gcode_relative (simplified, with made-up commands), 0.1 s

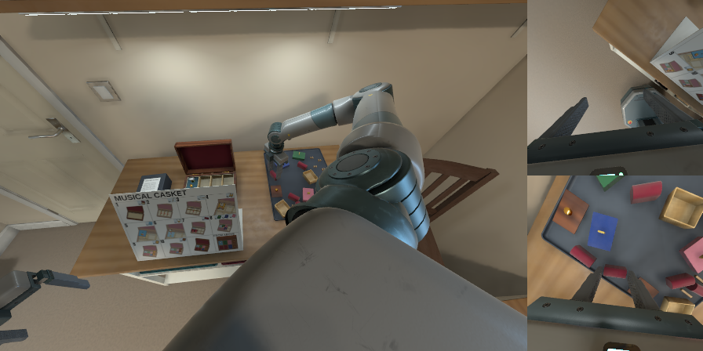R 434 -543 44, 0 -1 -100, -96 27 0, 59. L 529 288 190, 0 0 -100, 0 -100 0, 128. Base. Head -50 52. Camera 104 -61 769, 39 -47 -79, -77 -64 0

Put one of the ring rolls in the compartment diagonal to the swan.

T1 G91 G1 X0.0 Y0.0 Z0.0 A0.0 B0.0 C0.0 S40.1
